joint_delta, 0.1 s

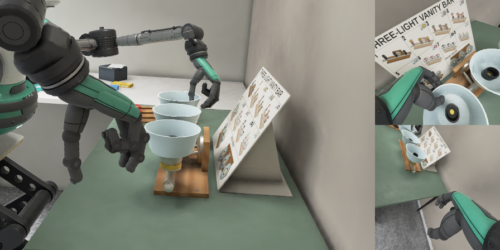R joints 111 100 -73 104 116 -83 -35, 424 -441 232, 1 -1 -100, 74 67 0, 62, tips 14 8 124, 23 85 125, 6 85 126, -10 40 66, -22 39 60. L joints 99 65 -75 90 100 -76 16, 564 272 148, -32 -24 -92, -93 29 25, 25, tips 15 -27 124, 23 -66 126, 7 -67 125, -10 -41 66, -22 -39 59. Torso joints 157. Base. Camera 534 -945 457, 0 95 -30, 100 2 6

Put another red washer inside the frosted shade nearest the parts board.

R500501500501500500500501t500500500i500500500m500500500r500500499l501500500 L529508513490481462522527t500515500i500484500m500485500r500500500l500500500 B500500500
